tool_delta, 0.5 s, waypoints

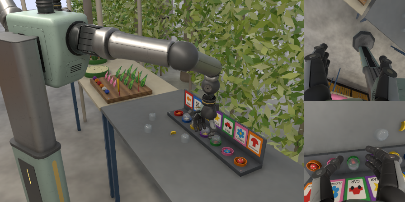R 231 680 1101, -3 100 5, -43 -5 90, 56, tips 0 -37 145, 23 36 147, 0 36 146, -23 36 146. L -495 320 1503, 0 100 -1, 83 -1 -56, 126, tips 0 76 145, 23 -74 147, 0 -74 147, -23 -74 147. Base. Camera 780, -1 43 90, 100 2 0

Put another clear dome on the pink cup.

R538601531502500500501t500499500i500501500m500501500r500501500 L500500500 B500500500
